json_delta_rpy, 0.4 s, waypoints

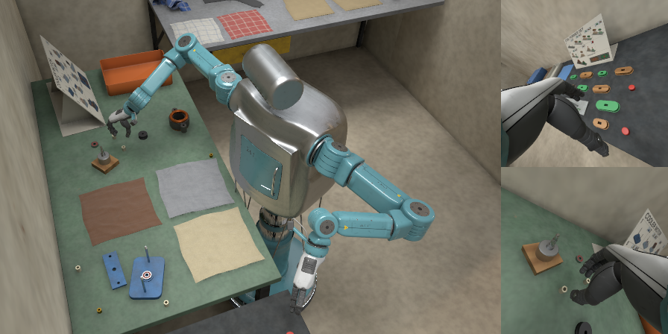R 316 -622 102, 0 1 -100, 55 -84 -1, 39, tips 15 21 125, 21 74 125, 4 75 125. L 400 430 282, 0 0 -100, -88 -47 0, 96, tips 15 12 123, 21 -106 124, 4 -106 125. Base. Camera 996 785 1512, -49 -47 -73, -72 70 3

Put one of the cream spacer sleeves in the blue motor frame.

{"right": {"position": {"x": 2.1, "y": -1.8, "z": -18.3}, "rotation": {"roll": -0.3, "pitch": -0.4, "yaw": -0.5}, "grip": 0.30, "thumb": {"thumb_x": 0.0, "thumb_y": 3.6, "thumb_z": -1.0}, "index": {"index_x": 0.0, "index_y": -4.9, "index_z": -0.5}, "middle": {"middle_x": -0.1, "middle_y": -4.4, "middle_z": -0.5}}, "base": {"forward": -0.1, "left": -0.1, "turn_left": 0.0}}
